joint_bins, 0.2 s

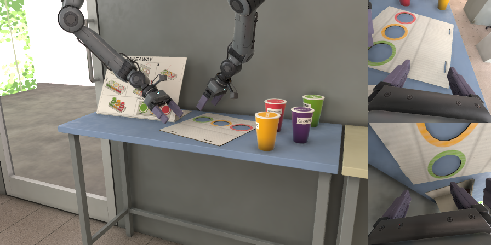R joints 30 26 -77 63 -38 0 8, 358 -68 58, -5 57 -82, -100 -8 0, 94. L joints -21 7 -30 71 -34 -9 148, 156 -62 47, 15 -77 -62, -98 -19 0, 89. Torso joints 687. Base. Camera -711 -1023 411, 67 69 -29, 71 -70 -3

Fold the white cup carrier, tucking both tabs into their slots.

130 112 125 98 131 139 120 254 137 122 126 105 130 139 121 176 128 128 128 128
